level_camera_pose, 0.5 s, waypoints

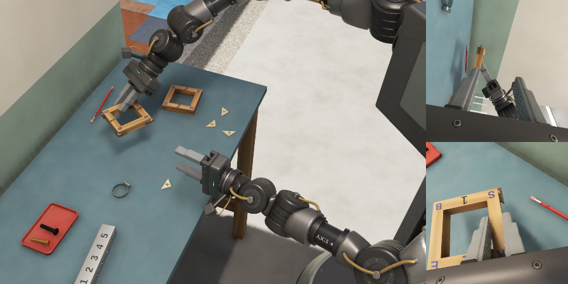R -249 925 1018, -62 66 -43, -57 0 82, 16. L -69 889 785, -85 1 52, 0 -100 0, 46. Camera 1014, 1 73 69, 100 -1 0
R438731504438566457443500582016 L483722446415501552500400500046

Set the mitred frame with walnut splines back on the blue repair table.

R435737510436566460447500585000 L483722446415500552500400500046
